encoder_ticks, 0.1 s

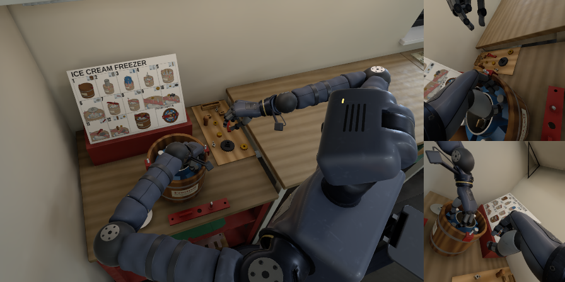R joints 107 84 -121 138 35 -25 52, 450 -200 303, 35 24 -90, 74 52 43, 6, tips 15 32 125, 15 62 126, 6 44 74, -10 40 66, -22 39 59. L joints 78 26 -95 100 77 -44 1, 481 -47 188, 0 -2 -100, -27 96 -2, 30, tips 15 -24 124, 24 -69 125, 7 -69 125, -10 -40 66, -21 -40 59. Torso joints 732. Base. Camera 105 395 1063, 36 -51 -78, -77 -64 6
3266,3003,666,3624,2444,1762,2640,6,15,32,125,15,62,126,6,44,74,-10,40,66,-22,39,59,2940,2345,968,3185,2926,1546,2061,30,15,-24,124,24,-69,125,7,-69,125,-10,-40,66,-21,-40,59,732,0,0,2048

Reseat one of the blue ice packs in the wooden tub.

3260,3003,665,3623,2431,1764,2648,6,15,32,125,15,62,126,6,44,74,-10,40,66,-21,39,59,2919,2339,953,3170,2906,1569,2058,29,15,-25,124,24,-69,125,7,-69,125,-10,-40,66,-21,-40,59,734,0,0,2048
